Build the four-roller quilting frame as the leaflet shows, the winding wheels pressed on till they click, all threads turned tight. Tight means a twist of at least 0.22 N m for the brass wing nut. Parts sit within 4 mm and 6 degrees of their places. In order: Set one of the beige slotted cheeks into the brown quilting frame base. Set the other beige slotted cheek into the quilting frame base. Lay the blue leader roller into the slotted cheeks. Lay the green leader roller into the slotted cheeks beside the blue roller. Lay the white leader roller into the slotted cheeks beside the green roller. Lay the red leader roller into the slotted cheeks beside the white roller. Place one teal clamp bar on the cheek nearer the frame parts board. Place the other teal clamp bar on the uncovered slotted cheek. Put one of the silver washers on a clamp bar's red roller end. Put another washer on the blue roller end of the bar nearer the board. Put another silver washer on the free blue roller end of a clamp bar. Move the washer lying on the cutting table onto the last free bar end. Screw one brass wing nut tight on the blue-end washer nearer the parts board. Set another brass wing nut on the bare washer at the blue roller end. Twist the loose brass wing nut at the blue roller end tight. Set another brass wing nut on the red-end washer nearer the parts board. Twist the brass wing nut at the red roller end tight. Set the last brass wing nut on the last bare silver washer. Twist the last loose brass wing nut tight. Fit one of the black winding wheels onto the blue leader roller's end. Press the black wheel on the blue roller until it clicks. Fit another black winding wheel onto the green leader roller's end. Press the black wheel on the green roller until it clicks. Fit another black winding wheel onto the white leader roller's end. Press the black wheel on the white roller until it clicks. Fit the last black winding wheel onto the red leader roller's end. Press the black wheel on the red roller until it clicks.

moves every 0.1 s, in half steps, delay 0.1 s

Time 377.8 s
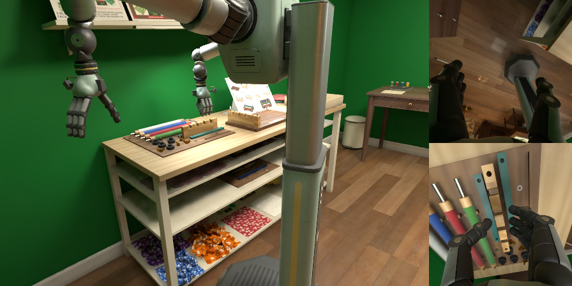C520 R479595639504600496561494421030t500475645i523523647m500523647r477523647e543495626 L411553447500600500545500589126t500576645i523426647m500426647r477426647e441463382

R497508497
R502506500
hold
hold
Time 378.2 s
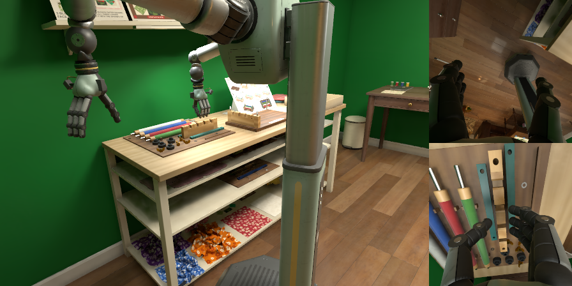C520 R477597638504600496566494425030t500475645i523523647m500523647r477523647e540495625 L412553446500600500545500589126t500576645i523426647m500426647r477426647e441463382

hold
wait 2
R504498499
hold
R504500499
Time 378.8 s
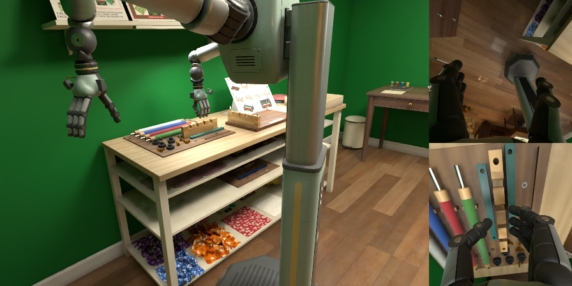C520 R477597638504600496566494425030t500475645i523523647m500523647r477523647e540496625 L411553446500600500545500589126t500576645i523426647m500426647r477426647e441463382

hold
hold
hold
R502510498500500502500
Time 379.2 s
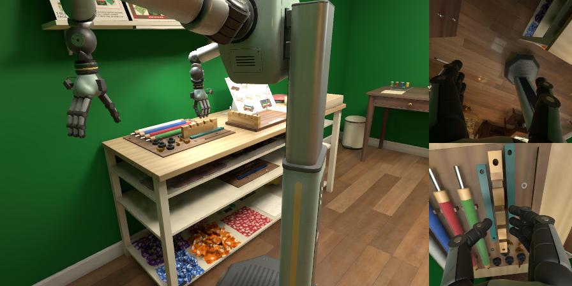C520 R477597638504600496566494425030t500475645i523523647m500523647r477523647e540496625 L411553446500600500545500589126t500576645i523426647m500426647r477426647e441463382

R501526496
R501540494
R501542496
R501534496
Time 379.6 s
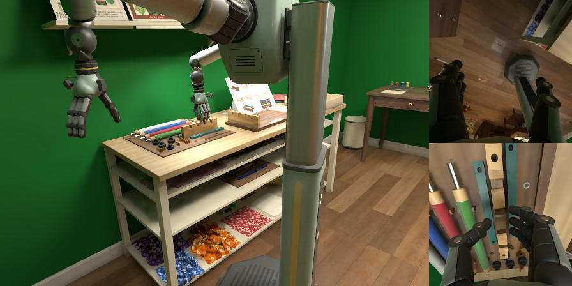C520 R477603637504600496566494425030t500475645i523523647m500523647r477523647e539498624 L412553446500600500545500589126t500576645i523426647m500426647r477426647e441463382

R500516498
R502506498502500502500
hold
hold
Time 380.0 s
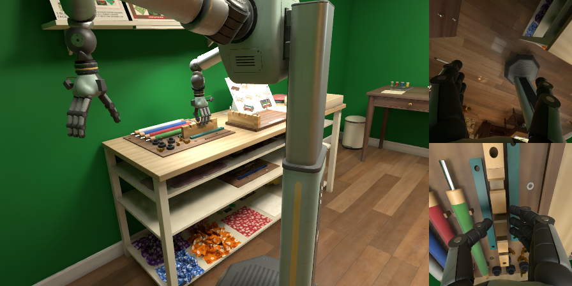C520 R477607637503600496566495425030t500475645i523523647m500523647r477523647e538501624 L411553446500600500545500589126t500576645i523426647m500426647r477426647e441463382

hold
Rt500502500i500498500m500497500r500497500
Rt500506500i500494500m500494500r500493500
hold
Rt500505500i500494500m500494500r500493500
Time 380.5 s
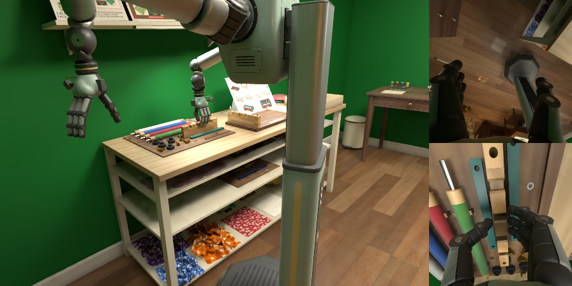C520 R477607637503600496566495425024t500478645i523520647m500520647r477520647e539501624 L411553446500600500545500589126t500576645i523426647m500426647r477426647e441463382

Rt500506500i500494500m500494500r500495500
Rt500505498i500497499m500496499r500496498
Rt500516493i500493497m500492496r500491496
R500496500t500523488i500489495m500488494r500487494
R500492500t500521490i500490496m500490496r500489496
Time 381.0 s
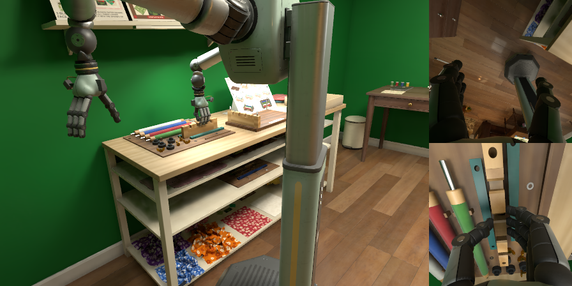C520 R477607637503600496566495425017t500481645i523516647m500516647r477516647e539501624 L411553446500600500545500589126t500576645i523426647m500426647r477426647e441463382

R502484498t500521491i500489496m500489496r500488496
R502466498t500522490m500488496r500487495
R502446498500502500500i500488496
R504428501500512500500
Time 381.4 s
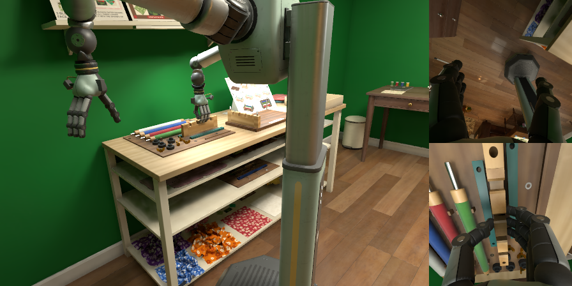C520 R477603637503600496566495425016t500482644i523516646m500516647r477516647e540499624 L411553447500600500545500589126t500576645i523426647m500426647r477426647e441463382

R505420505500522500500e508456508
R506420510498534500500e507446506
R508422512498544500500e509448504
R510432512500546500500e512454503
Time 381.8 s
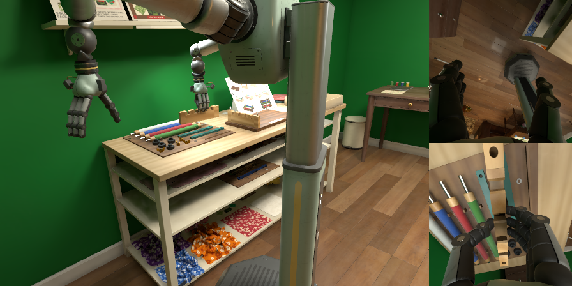C520 R478586639502600496550495413016t500482644i523516646m500516647r477516647e543490626 L411553446500600500545500589126t500576645i523426647m500426647r477426647e441463382

R508436512500542500500e510460502
R506448510498534500500e504468501
R505466505498522500500e500480500
R503484503500510500500e498488500
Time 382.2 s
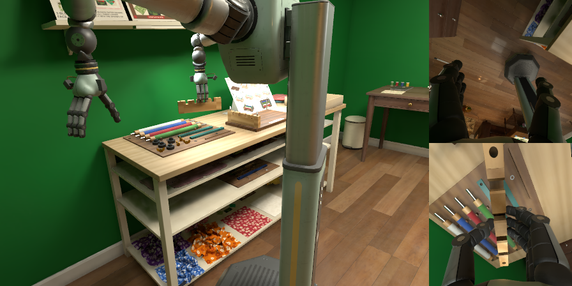C520 R479574642501600495523495403016t500482644i523516646m500516647r477516647e547481627 L412553447500600500545500589126t500576645i523426647m500426647r477426647e441463382

R502494500
hold
R501496496500500500500
hold
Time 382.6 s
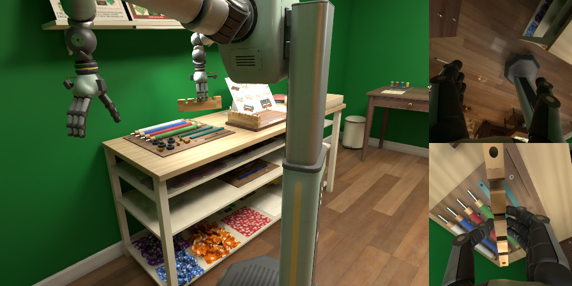C520 R479574642501600495521495402016t500482644i523516646m500516647r477516647e547480626 L411553447500600500545500589126t500576645i523426647m500426647r477426647e441463382

R502496498 B500499499
B500494493
B501483482
B501471469
B500459457
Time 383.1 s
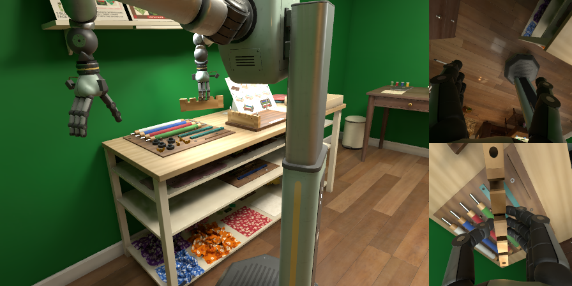C520 R484573645501600496518496402016t500482644i523516646m500516647r477516647e552480629 L411554451500600501547499588126t500576645i523426647m500426647r477426647e440463388

B500450448
B500444440
B500439435
B499438434
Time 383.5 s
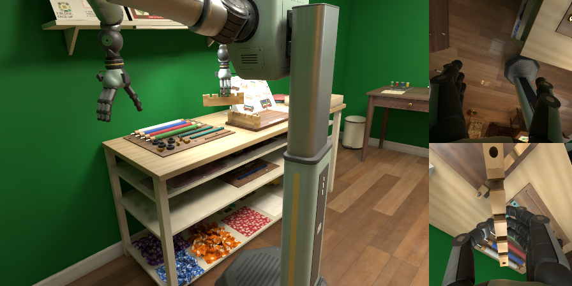C520 R520574673500600495503495400016t500482644i523516646m500516647r477516647e584480645 L419553492500600500560500580126t500576645i523426647m500426647r477426647e437463424

B499439434
B499443438
B500449445
B500455451
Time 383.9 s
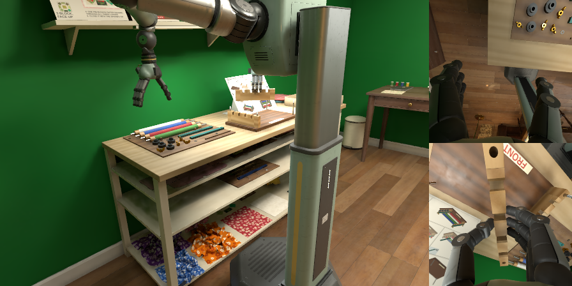C520 R572574698499600495484495401016t500482644i523516646m500516647r477516647e629480658 L438553540500600500574500567126t500576645i523426647m500426647r477426647e441463468

B500466463
B501477476
B501490489
hold
